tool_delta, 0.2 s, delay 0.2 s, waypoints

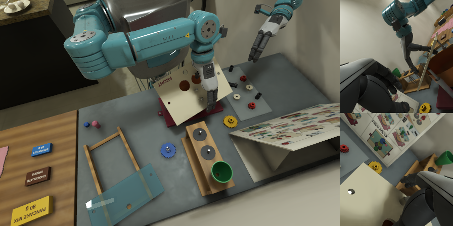R 84 453 357, -13 94 31, 31 34 -89, 96, tips 16 -5 123, 24 125 114, 4 130 119. L 270 400 448, -28 86 -42, 48 50 72, 27, tips 15 -26 124, 21 -68 125, 4 -68 125. Base. Camera 603, -7 87 49, 100 8 0

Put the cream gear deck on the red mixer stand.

R502499507518502495500t500499501i500500500m500500500 L500500500500500499500t500500500i500500500m499501500 B500500500
